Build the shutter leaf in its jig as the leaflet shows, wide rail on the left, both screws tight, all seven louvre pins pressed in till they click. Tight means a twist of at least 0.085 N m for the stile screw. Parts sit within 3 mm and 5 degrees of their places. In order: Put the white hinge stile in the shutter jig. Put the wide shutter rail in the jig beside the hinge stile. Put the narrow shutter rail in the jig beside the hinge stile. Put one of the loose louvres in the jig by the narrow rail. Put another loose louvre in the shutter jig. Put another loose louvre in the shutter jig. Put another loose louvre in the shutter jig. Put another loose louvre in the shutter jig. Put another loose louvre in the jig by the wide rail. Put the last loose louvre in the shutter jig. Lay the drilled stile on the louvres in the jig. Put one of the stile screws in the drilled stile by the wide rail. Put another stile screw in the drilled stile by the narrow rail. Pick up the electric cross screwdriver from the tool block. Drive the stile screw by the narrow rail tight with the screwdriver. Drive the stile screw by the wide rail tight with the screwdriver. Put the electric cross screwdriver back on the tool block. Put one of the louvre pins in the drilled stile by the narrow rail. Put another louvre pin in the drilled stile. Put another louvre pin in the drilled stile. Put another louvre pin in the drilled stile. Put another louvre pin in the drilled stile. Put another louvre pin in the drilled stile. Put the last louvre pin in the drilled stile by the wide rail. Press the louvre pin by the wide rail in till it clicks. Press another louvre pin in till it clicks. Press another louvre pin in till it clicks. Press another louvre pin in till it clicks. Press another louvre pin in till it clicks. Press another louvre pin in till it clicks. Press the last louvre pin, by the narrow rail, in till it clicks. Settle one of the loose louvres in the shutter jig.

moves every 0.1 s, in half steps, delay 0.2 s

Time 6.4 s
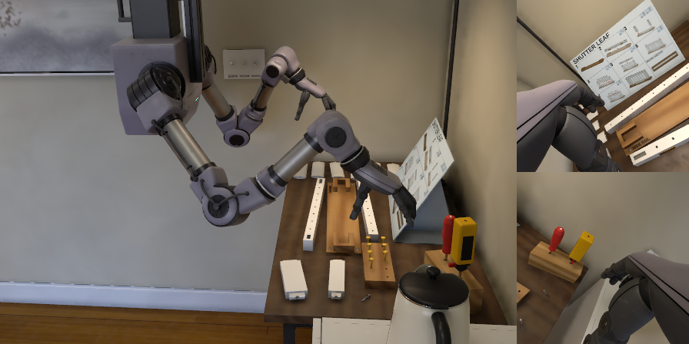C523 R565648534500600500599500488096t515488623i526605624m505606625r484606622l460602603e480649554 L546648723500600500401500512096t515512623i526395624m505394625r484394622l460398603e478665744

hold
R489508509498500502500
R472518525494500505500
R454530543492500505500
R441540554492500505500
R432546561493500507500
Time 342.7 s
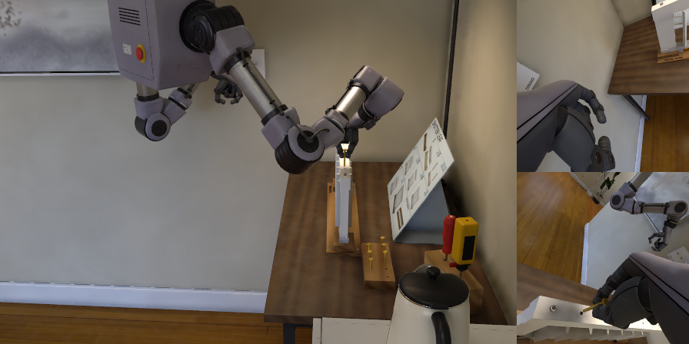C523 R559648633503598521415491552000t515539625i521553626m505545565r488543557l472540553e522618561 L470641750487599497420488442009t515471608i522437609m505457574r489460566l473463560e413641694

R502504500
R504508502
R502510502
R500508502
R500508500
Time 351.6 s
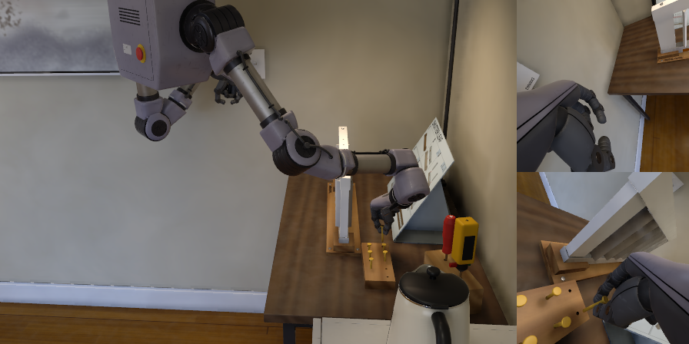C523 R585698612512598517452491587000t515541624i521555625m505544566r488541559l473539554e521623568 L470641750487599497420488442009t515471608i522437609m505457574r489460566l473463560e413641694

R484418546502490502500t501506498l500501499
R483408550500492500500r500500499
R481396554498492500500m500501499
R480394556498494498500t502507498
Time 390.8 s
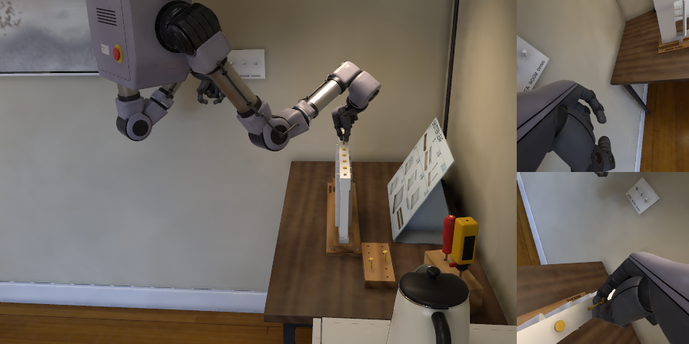C523 R566653685512598517452491587000t515539625i521553626m505544565r488542558l472540552e506626621 L455641752487599497420488442009t515471608i522437609m505457574r489460566l473463560e398641696

hold
Rt502504499i500496499
Rt500501500i500499500
Rt500499500i500501500
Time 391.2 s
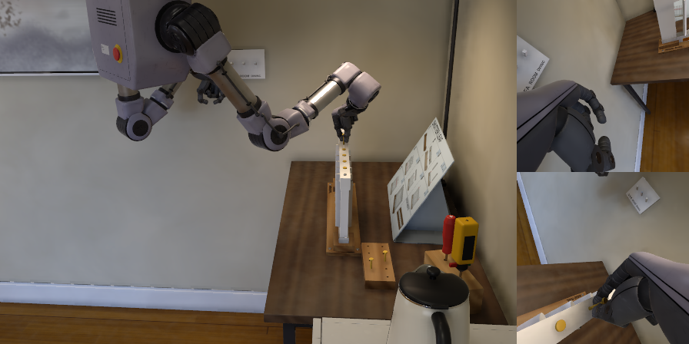C523 R566653685512598517452491587000t515539625i521553626m505544565r488542558l472540552e506626621 L455641752487599497420488442009t515471608i522437609m505457574r489460566l473463560e398641696

hold
Rt500499500i500501500
Rt500499500i500501500
Rt500495499i500505499
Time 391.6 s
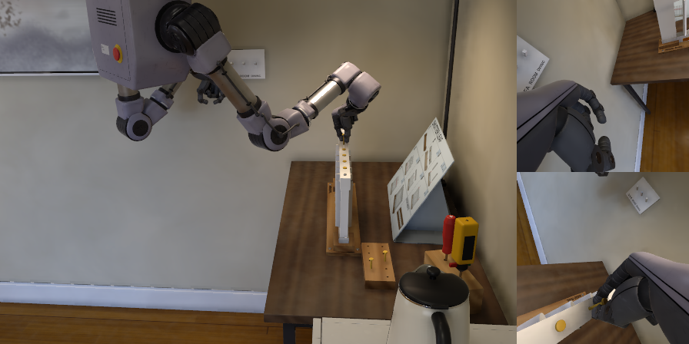C523 R566653685512598517452491587000t515537625i521555626m505544565r488542558l472540552e506626621 L455641752487599497420488442009t515471608i522437609m505457574r489460566l473463560e398641696

Rt501493499i501507499m500499505r500499504l500499503
Rt500491499i501509499m500499507r500499505l500499505
Rt500494500m500499507r500499506
Rm500500505r500499505l500499504
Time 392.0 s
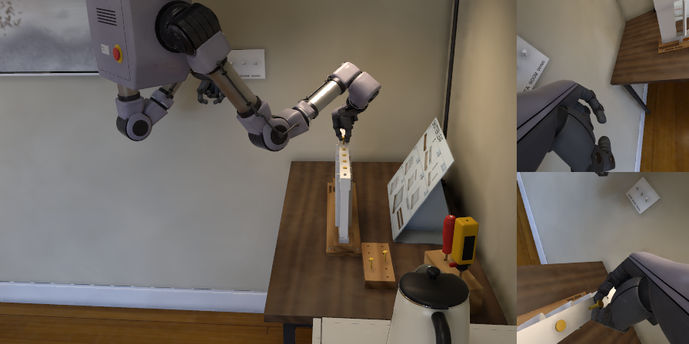C523 R566653685512598517452491587003t515534625i521558626m505544566r488541558l472539553e506626621 L455641752487599497420488442009t515471608i522437609m505457574r489460566l473463560e398641696

Rl500499503
R500488498
R502468498
R508458483500506500500
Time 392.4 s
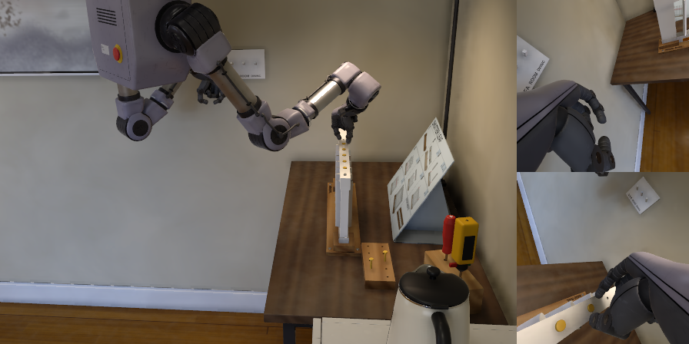C523 R566653685512598517452491587011t515528625i522565625m505543573r489540565l473538558e506626621 L455641752487599497420488442009t515471608i522437609m505457574r489460566l473463559e398641696

R520464458500516500500
R529486429498526500500
R535512408498530500500
R536536398496530500500
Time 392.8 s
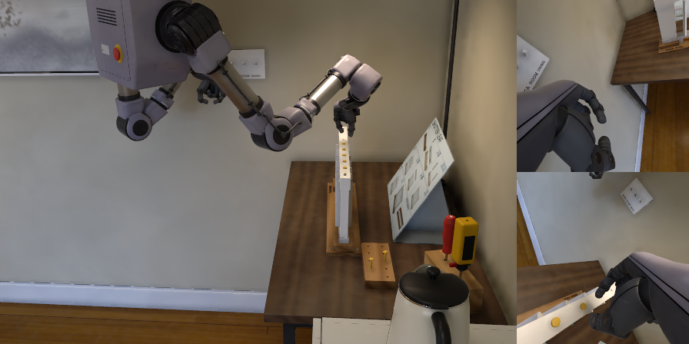C523 R568646681514598516457491590012t515527625i522565625m505543574r489540566l473538559e508626617 L455641752487599497420488442009t515471608i522437609m505457574r489460566l473463560e398641696

R533550392494532503500
R530558397496532502500
R526564397496532500500
R522566395496532500500
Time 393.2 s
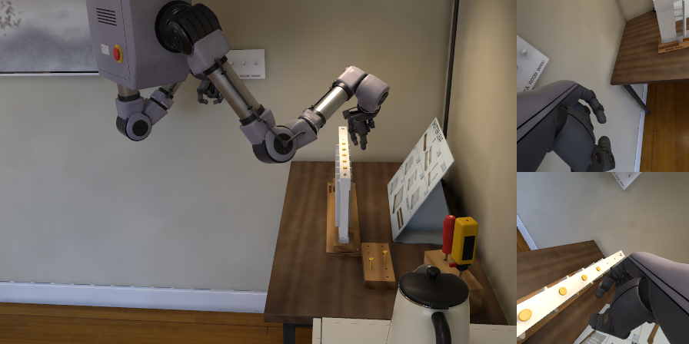C523 R576652659516598510478494597012t515527625i522565625m505543574r489540566l473538559e509627594 L455641752487599497420488442009t515471608i522437609m505457574r489460566l473463560e398641696

R518568394498534500500
R514570394500534500500
R510570395500532498500
R508568395500532498500
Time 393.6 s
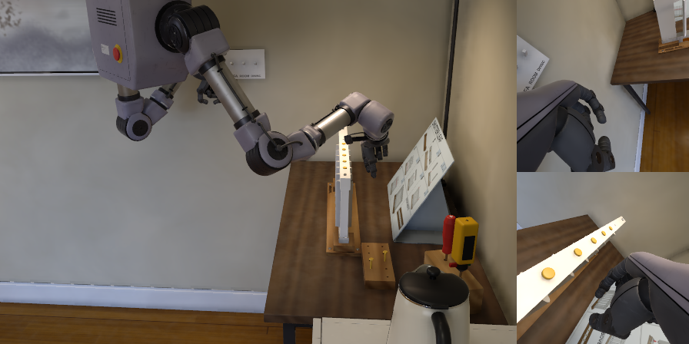C523 R581666637516599504502496600012t515527625i522565625m505543574r489540566l473538559e504625573 L455641752487599497420488442009t515471608i522437609m505457574r489460566l473463560e398641696

R506566397502532498500
R504568395502532496500
R500562401502530496500
R499556414502528496500
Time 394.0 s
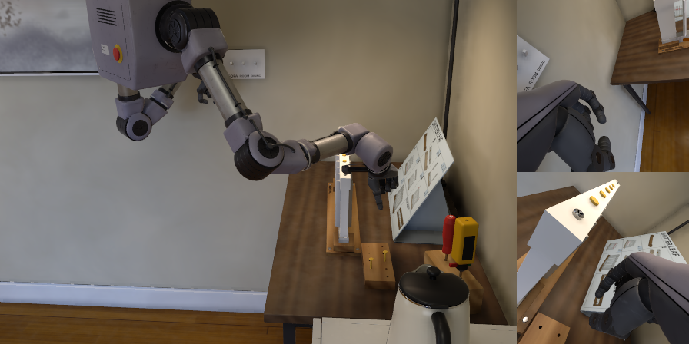C523 R582681614517599500526495596012t515527625i522565625m505543574r489540566l473538559e498619556 L455641752487599497420488442009t515471608i522437609m505457574r489460566l473463560e398641696

R501548428502524496500
R499536448502518496500
R499524468502512498500
R498514480500508498500
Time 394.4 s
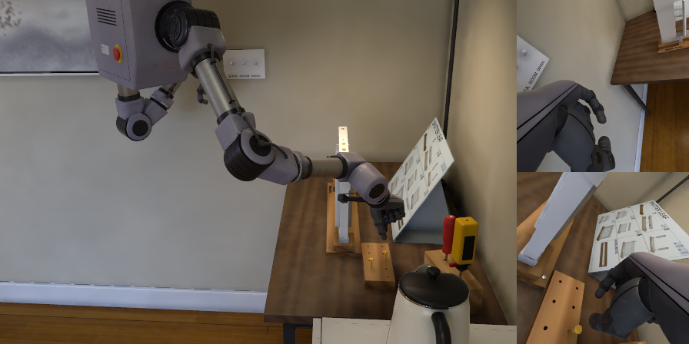C523 R583693595520598498545493589012t515527625i522565625m505543574r489540566l473538559e494616549 L455641752487599497420488442009t515471608i522437609m505457574r489460566l473463560e398641696

R501508488500506498500
R499506494
R500502498
hold
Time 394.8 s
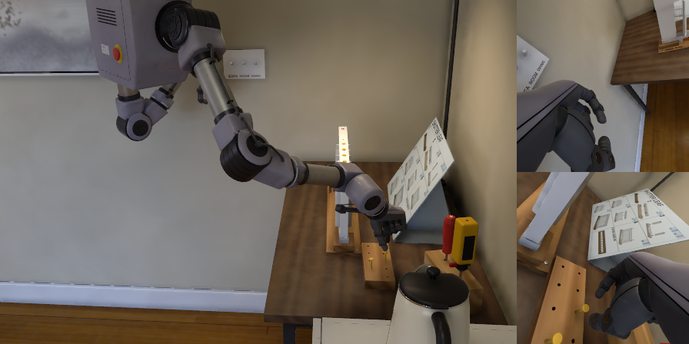C523 R583696590521598498551491585012t515527625i522565625m505543574r489540566l473538559e492616548 L455641752487599497420488442009t515471608i522437609m505457574r489460566l473463560e398641696

hold
hold
R500516502
R500532504500500502500
R501540508
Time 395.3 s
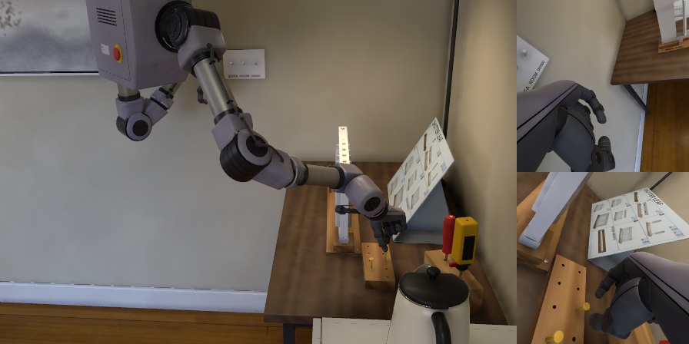C523 R583697590521598497551491585012t515527625i522565625m505543574r489540566l473538559e492616548 L455641752487599497420488442009t515471608i522437609m505457574r489460566l473463560e398641696

R501536506
R498528504
R500520502
R500512502
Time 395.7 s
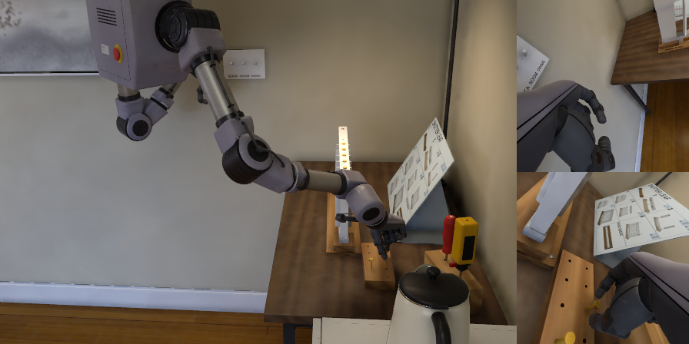C523 R583704591520598498552491585012t515527625i522565625m505543574r489540566l473538559e493620554 L455641752487599497420488442009t515471608i522437609m505457574r489460566l473463560e398641696

hold
R500500500
hold
Rt500503500
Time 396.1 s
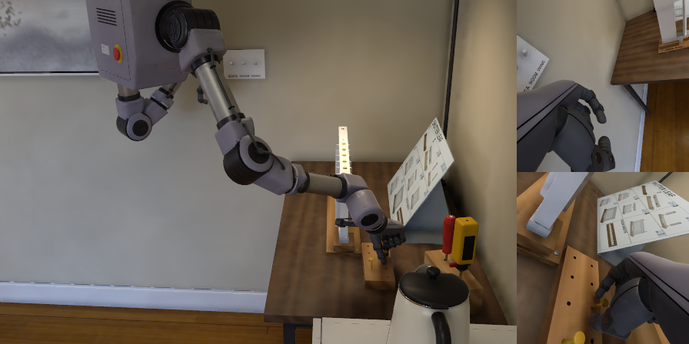C523 R583707591520598498552491585012t515527625i522565625m505543574r489540566l473538559e493622556 L455641752487599497420488442009t515471608i522437609m505457574r489460566l473463560e398641696

Rt500506500i499496501
Rt500506500
Rt500506500i499495500
Rt500505500i499494500
Rt500505500i499493500
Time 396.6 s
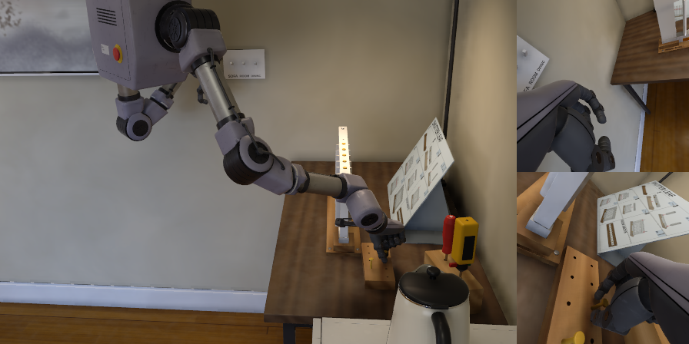C523 R583707591520598497552492585004t515533625i522562626m505543574r489540566l473538559e493622556 L455641752487599497420488442009t515471608i522437609m505457574r489460566l473463560e398641696

Rt500505500i499493500
Rt500506500i499493499
Rt501503499i500496498
R500494500t501507497i499492496m500500498r500500498l500500499
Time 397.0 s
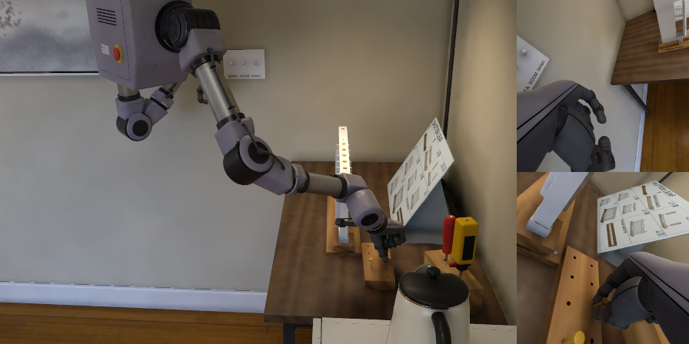C523 R583707591520598497552492585000t515538625i521555627m505543574r489540566l473538559e493622556 L455641752487599497420488442009t515471608i522437609m505457574r489460566l473463560e398641696

R500486500m500500497r500500497l500500497
R500476500t501509497i499492497m500500497
R500472498t502508498m500500497r500500497
R500470500m500500497r500500497l500500498
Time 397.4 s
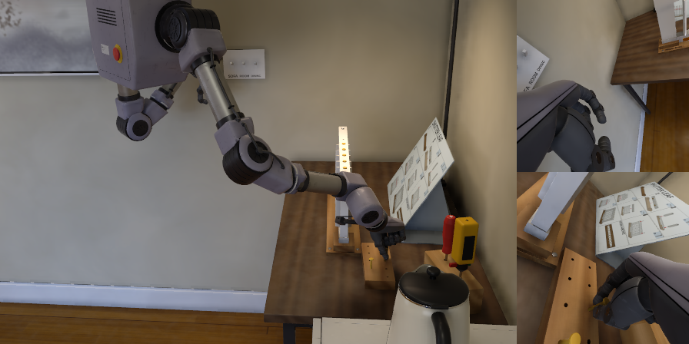C523 R583705591520598497552491585000t514539624i521553625m505543571r489540563l473538557e493621555 L455641752487599497420488442009t515471608i522437609m505457574r489460566l473463560e398641696

R500470500
R500482500m500500497r500501497l500500498
R500494500
Rm500500497l500501498
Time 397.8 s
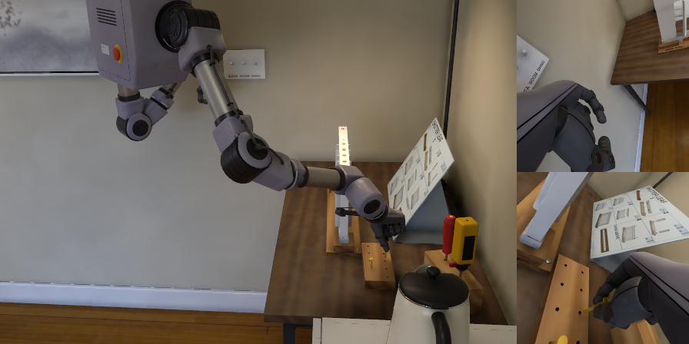C523 R583699591520598497551492585000t514539624i521553626m505543568r489540560l473538555e492618550 L455641752487599497420488442009t515471608i522437609m505457574r489460566l473463560e398641696

Rt503508498m500501498r500501499
R500498504
R501486526500492500500
R501472552502484502500
R504458576502478502500
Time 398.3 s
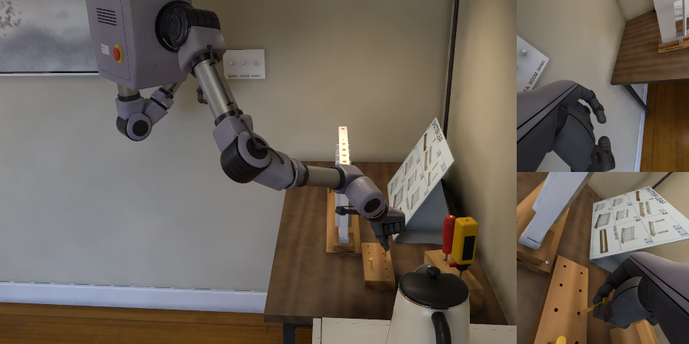C523 R583698591520598498552492585000t514539625i521553626m505544565r488542558l473539553e492618550 L455641752487599497420488442009t515471608i522437609m505457574r489460566l473463560e398641696

R503448590502474502500
R500440602502472502500
R497436609502470502500
R495432613502468500500
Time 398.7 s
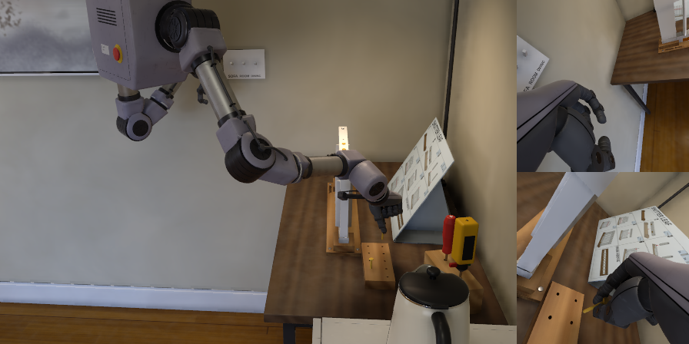C523 R583690606519598501538491592000t514539625i521553626m505544565r488542558l473539553e495620554 L455641752487599497420488442009t515471608i522437609m505457574r489460566l473463560e398641696

R493432609502468500500
R491428609502468498500
R489428608502468498500
R487430608502470498500
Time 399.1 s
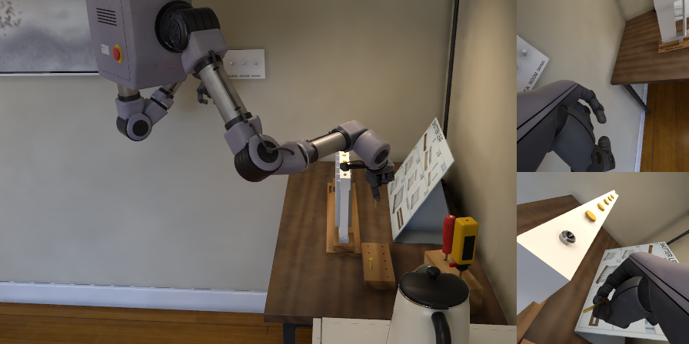C523 R582676629519598507517490598000t514539625i521553626m505544565r488542558l473539553e499624566 L455641752487599497420488442009t515471608i522437609m505457574r489460566l473463560e398641695

R486430606502470500500
R485428608502470498500
R483430608502470498500
R477434611502470500500
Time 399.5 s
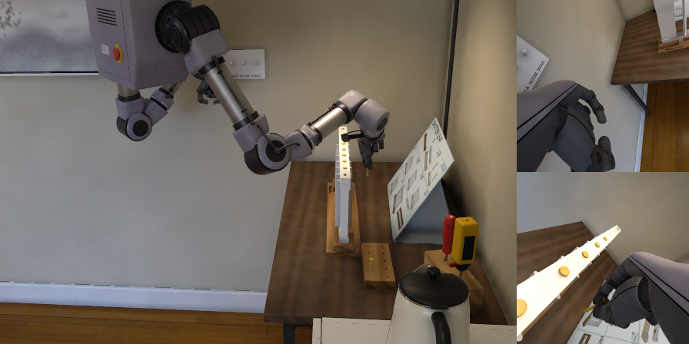C523 R579661653518598512494489599000t514539625i521553626m505544565r488542558l473539553e505628585 L455641752487599497420488442009t515471608i522437609m505457574r489460566l473463560e398641695

R475440611500470500500
R473452611498470500500
R470464605498472500500
R471486591496476500500
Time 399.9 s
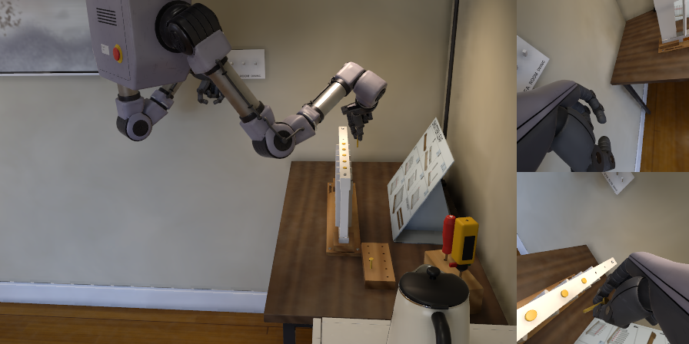C523 R574647676516597517472488595000t514539625i521553626m505544565r488542558l473539553e509627610 L455641752487599497420488442009t515471608i522437609m505457574r489460566l473463560e398641695

R475508569496480500500
R482522544496486500500
R492524519
R498520504500498500500
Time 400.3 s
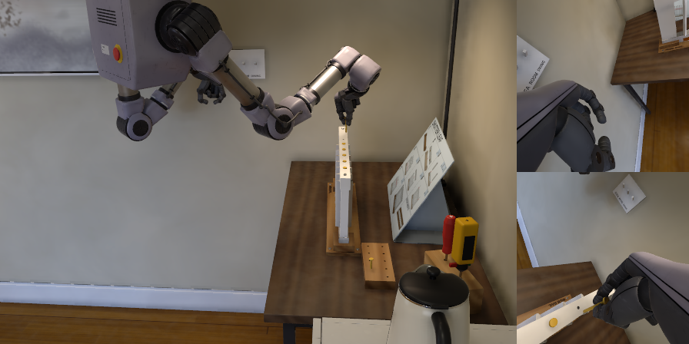C523 R568643696513598517455490589000t514539625i521553626m505544565r488542558l473539553e509621631 L455641752487599497420488442009t515471608i522437609m505457574r489460566l473463560e398641695

R500512500
R500506500
hold
hold
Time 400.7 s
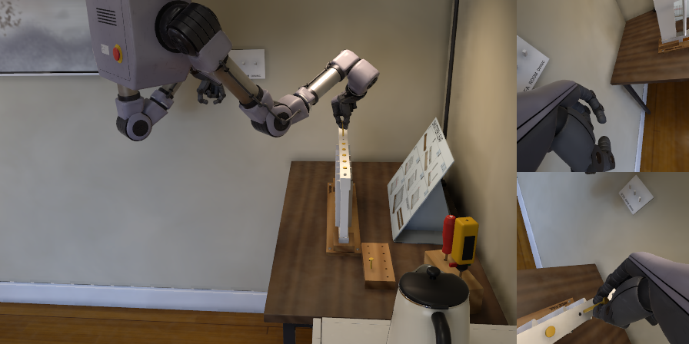C523 R567647698512598517452491587000t514539625i521553626m505544565r488542558l473539553e508620633 L455641752487599497420488442009t515471608i522437609m505457574r489460566l473463560e398641696

hold
R500502500
R502506498t503508497i499492498l500501499
R502510498
R502510498
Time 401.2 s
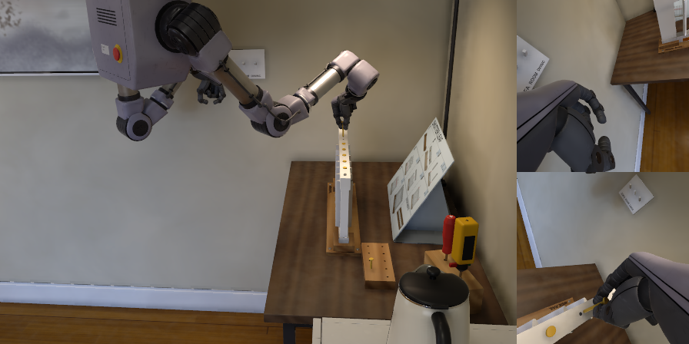C523 R567648698512598517452491587000t514540625i521553626m505544565r488542558l473539553e508621633 L455641752487599497420488442009t515471608i522437609m505457574r489460566l473463560e398641696

R500510500
R500510500
R500510498
R500510498
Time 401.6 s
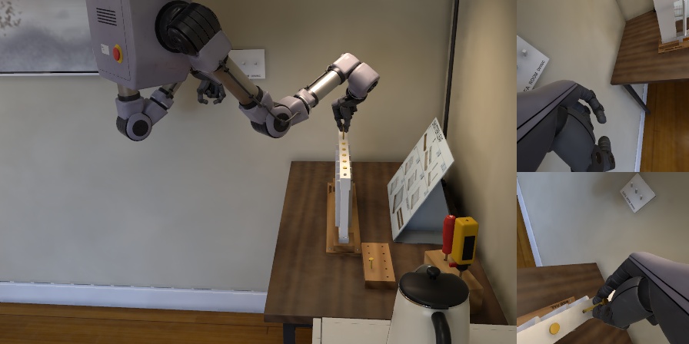C523 R567650698512598517452491587000t514539624i521553626m505544565r488542558l472540552e508621633 L455641752487599497420488442009t515471608i522437609m505457574r489460566l473463560e398641696

R502510498
R502510498
R500510498
R500508498
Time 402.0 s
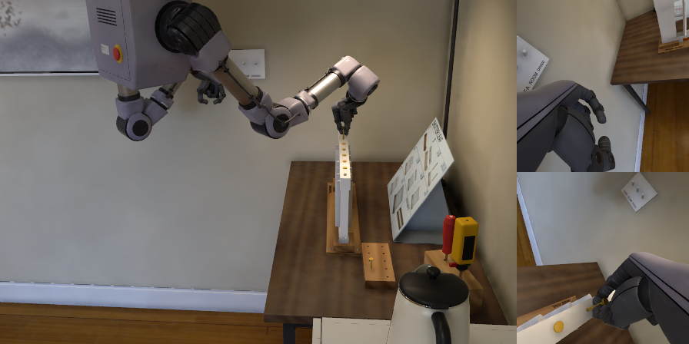C523 R567652698512598517452491587000t514539624i521553626m505544565r488542558l472540552e507621632 L455641752487599497420488442009t515471608i522437609m505457574r489460566l473463560e398641696

R500506500
hold
hold
hold
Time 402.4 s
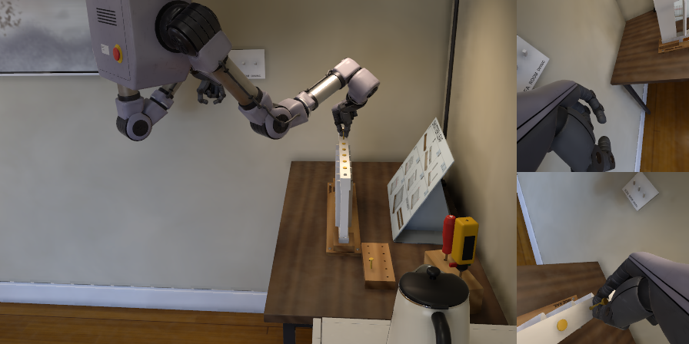C523 R567654697512598517452491587000t514539624i521553626m505544565r488542558l472540552e507621632 L455641752487599497420488442009t515471608i522437609m505457574r489460566l473463560e398641696

Rt502504499i500496499
Rt500501500i500499500
Rt500499500i500501500
hold
Rt500500499i500502500
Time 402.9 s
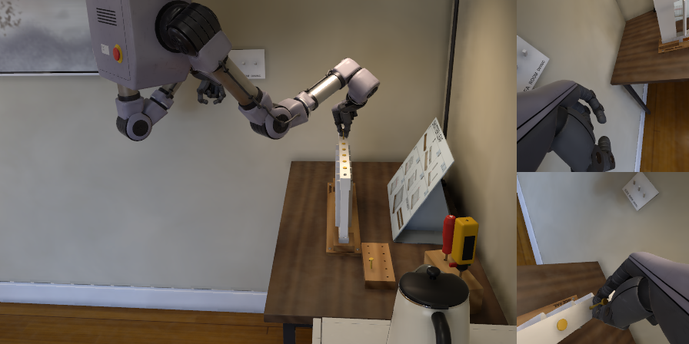C523 R567654697512598517452491587000t515538625i521554627m505544565r488542558l472540552e507621632 L455641752487599497420488442009t515471608i522437609m505457574r489460566l473463560e398641696

Rt500500499i500503500
Rt501496499i501508499
Rt501492499i501515498m500499505r500499504l500499504
Rt501490500i501515497m500499507r500499505
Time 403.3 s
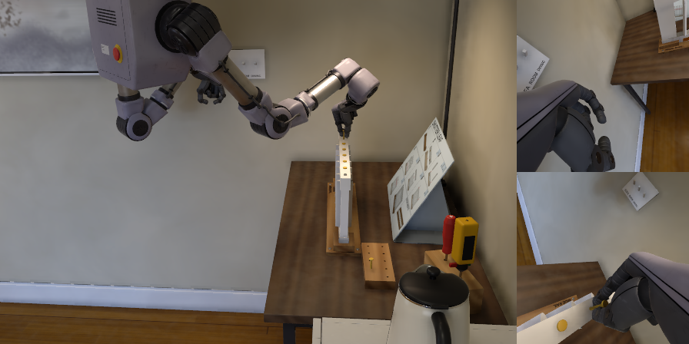C523 R567654697512598517452491587000t514536624i521552626m505544565r488542558l472540552e507621632 L455641752487599497420488442009t515471608i522437609m505457574r489460566l473463560e398641696

Rt501494501i501508500m500499507r500499506l500499505
Rt500498500i500501501m500500504r500499504l500499504
Rt500501500m500500503r500500503
Rr500500502
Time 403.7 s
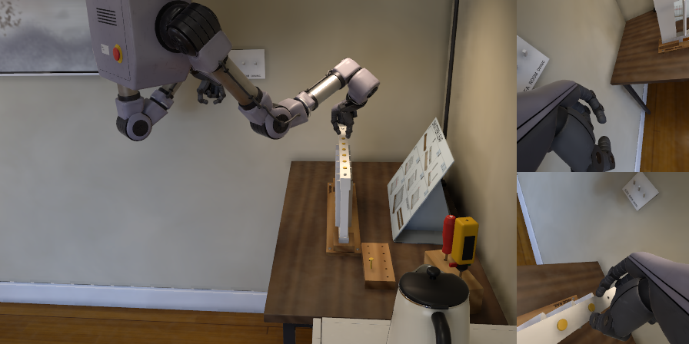C523 R567654697512598517452491587013t515527624i522567624m505543571r489541563l473539556e507621632 L455641752487599497420488442009t515471608i522437609m505457574r489460566l473463560e398641696

Rl500500501
R500488498
R502468496
R508458479502500500500
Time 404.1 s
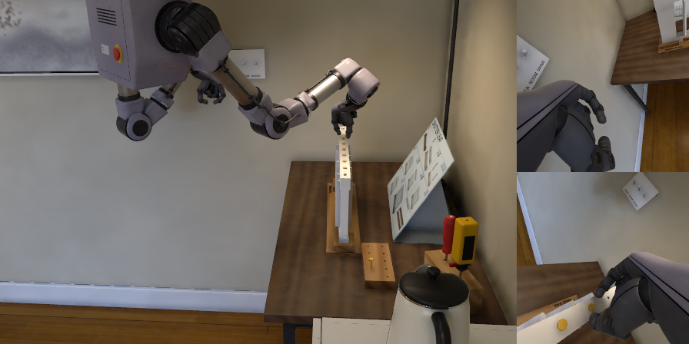C523 R567653697512598517452491587012t515528624i522565625m505543574r489540566l473538559e507621632 L455641752487599497420488442009t515471608i522437609m505457574r489460566l473463560e398641696

R519462450504500500500
R528480417504500502500
R532502396
R533522384502502504500
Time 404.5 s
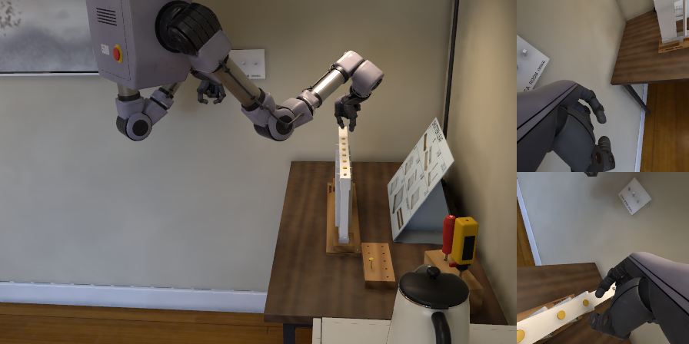C523 R570646690513597519452490587011t515528624i522565625m505543574r489540566l473538559e510622628 L455641752487599497420488442009t515471608i522437609m505457574r489460566l473463560e398641696

R528536383500506504500
R524546379498508504500
R518550382498510504500
R513552384498512504500
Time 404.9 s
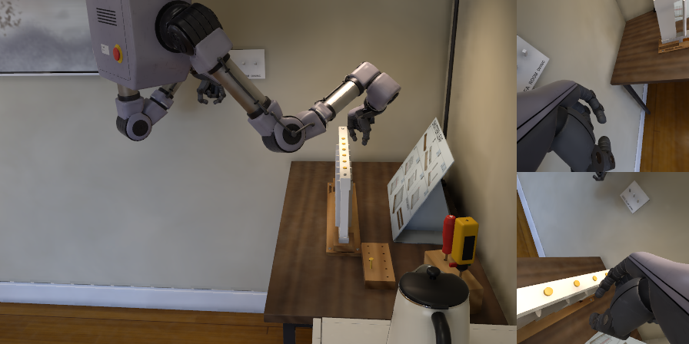C523 R577651666511598519455488588011t515528624i522565625m505543574r489540566l473538559e515623605 L455641752487599497420488442009t515471608i522437609m505457574r489460566l473463560e398641696

R508556383498516504500
R502560383498516504500
R498562384498518504500
R495562386498518502500
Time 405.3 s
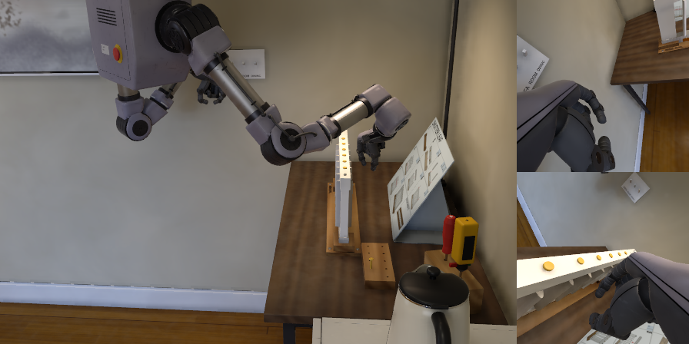C523 R579662641510598517464488592011t515528624i522565625m505543574r489540566l473538559e514621581 L455641752487599497420488442009t515471608i522437609m505457574r489460566l473463560e398641696

R493564386498518500500
R489562389500520500500
R487562389500522498500
R485562389498522496500
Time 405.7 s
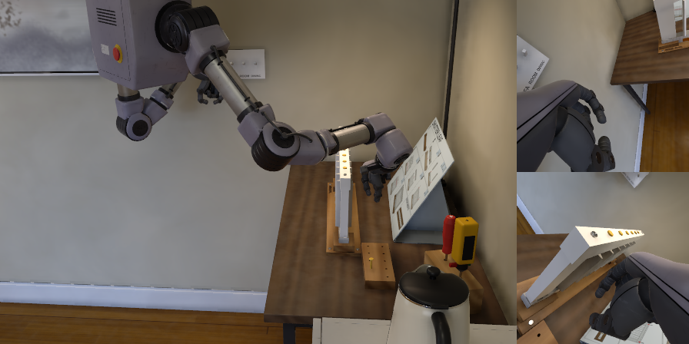C523 R578676616510598514477488597011t515528624i522565625m505543574r489540566l473538559e509616561 L455641752487599497420488442009t515471608i522437609m505457574r489460566l473463560e398641696

R483562395497520494500
R483556407497520494500
R484548425497518494500
R486538443498514496500
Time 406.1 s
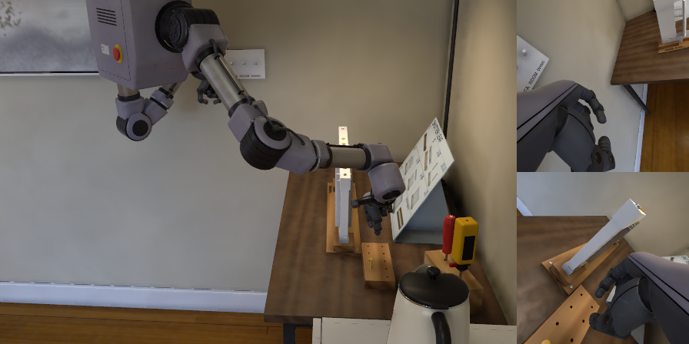C523 R575689594515598512492490599011t515528624i522565625m505543574r489540566l473538559e503609547 L455641752487599497420488442009t515471608i522437609m505457574r489460566l473463560e398641696

R490526465498510496500
R494514479
R497508486
R499504492500502500500
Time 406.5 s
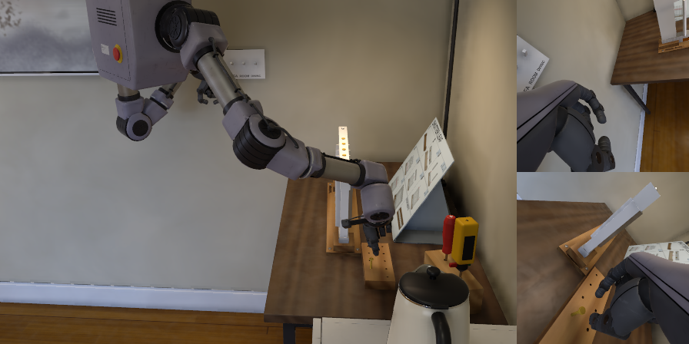C523 R572696583519598508501491600011t515528624i522565625m505543574r489540566l473538559e500607542 L455641752487599497420488442009t515471608i522437609m505457574r489460566l473463560e398641696

hold
hold
R500500502
hold
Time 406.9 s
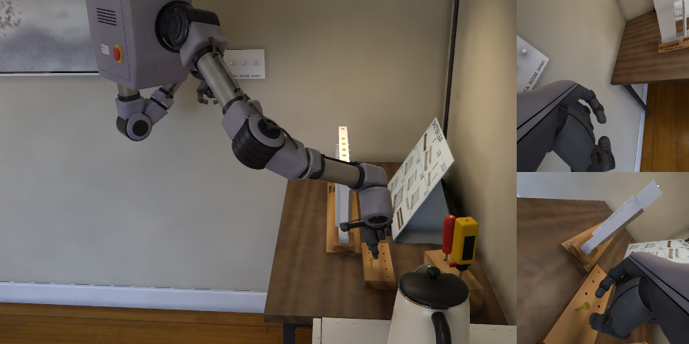C523 R572697581519598508502491600011t515528624i522565625m505543574r489540566l473538559e499606542 L455641752487599497420488442009t515471608i522437609m505457574r489460566l473463560e398641696

R500510502
R500524504
R499536508
R497538506
R498534504
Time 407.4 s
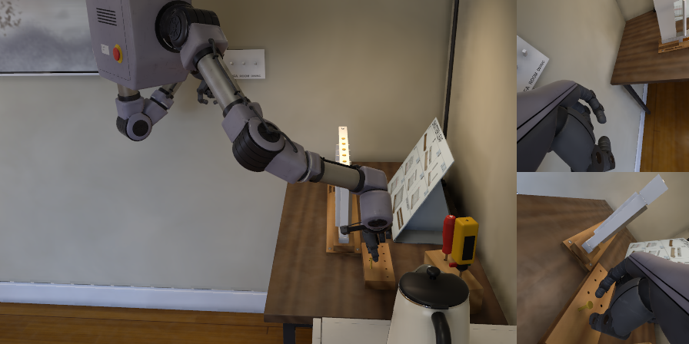C523 R572700582519598508502491600011t515528624i522565625m505543574r489540566l473538559e499609544 L455641752487599497420488442009t515471608i522437609m505457574r489460566l473463560e398641696

R498528502
R498518502
hold
hold
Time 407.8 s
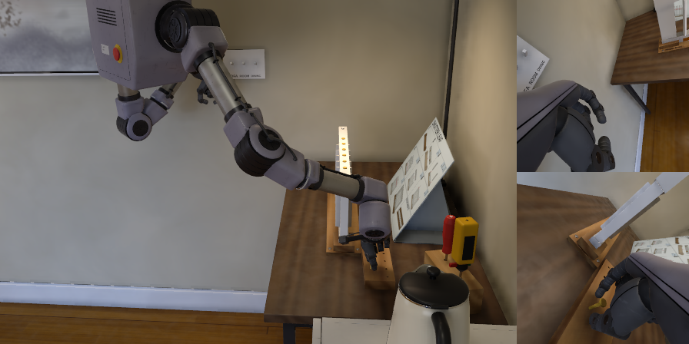C523 R572707583519598509502491600011t515528624i522565625m505543574r489540566l473538559e500614550 L455641752487599497420488442009t515471608i522437609m505457574r489460566l473463560e398641696

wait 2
Rt500503500i500498500
Rt500504500i500496500
Rt500504500
Rt500504500i500496500
Rt500504500i500496500
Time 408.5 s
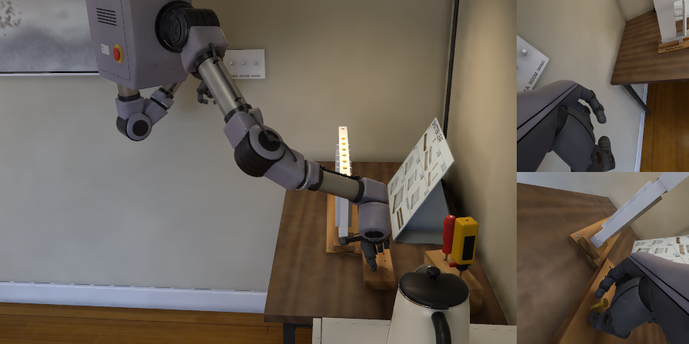C523 R572707583519598508502491600008t515530624i522564625m505543574r489540566l473538559e500615551 L455641752487599497420488442009t515471608i522437609m505457574r489460566l473463560e398641696

Ri500496500
Rt500504500i500496500
Rt500504500i500496500
Rt500504500i500495500
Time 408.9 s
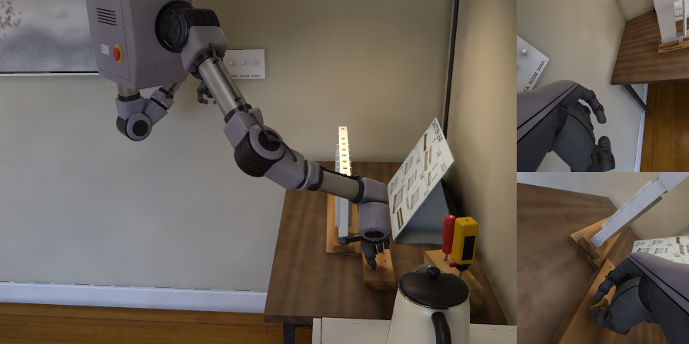C523 R572707583519598508502491600001t515535624i521559625m505543574r489540566l473538559e500615551 L455641752487599497420488442009t515471608i522437609m505457574r489460566l473463560e398641696

Rt500504500i500495500
Rt500499500i500495500
Rt501503499i500497499
Rt501507498i500495497m500500497r500500497l500500498
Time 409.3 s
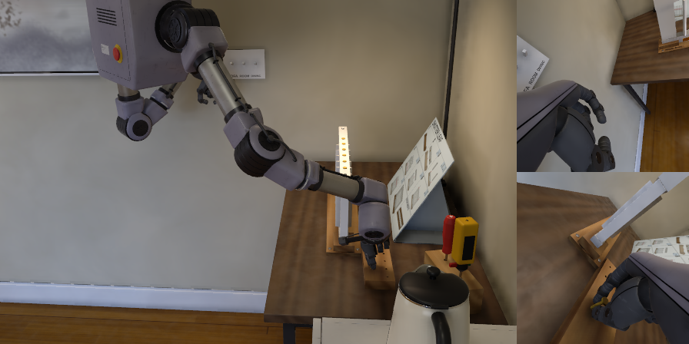C523 R572707583519598508502491600000t515538625i521554626m505543574r489540566l473538559e500615551 L455641752487599497420488442009t515471608i522437609m505457574r489460566l473463560e398641696

hold
R500496500t501508498i500494498m500500497r500500497l500500497
R500490502m500500497r500500497
R500482502i499493498m500500497l500500498
